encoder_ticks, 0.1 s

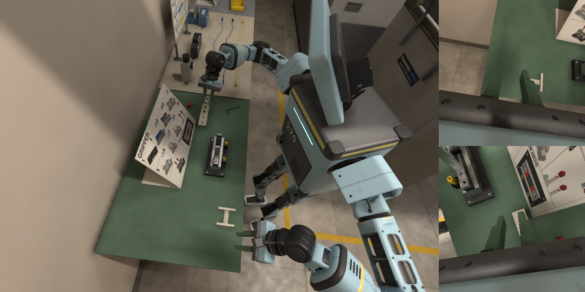R joints 36 75 -18 117 -85 77 -34, 406 -355 183, 26 42 -87, 90 -44 6, 22. L joints 60 86 -44 137 -109 59 34, 409 316 236, 62 -25 -74, -36 -93 0, 30. Torso joints 506. Base. Camera 539 392 984, -15 -51 -85, -98 20 6
2455,2906,1848,3375,1083,2925,1666,22,2735,3032,1545,3611,806,2720,2435,30,506,0,0,2048

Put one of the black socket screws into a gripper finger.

2503,2865,1814,3329,1085,3008,1555,22,2735,3031,1545,3611,806,2720,2435,30,506,0,0,2048
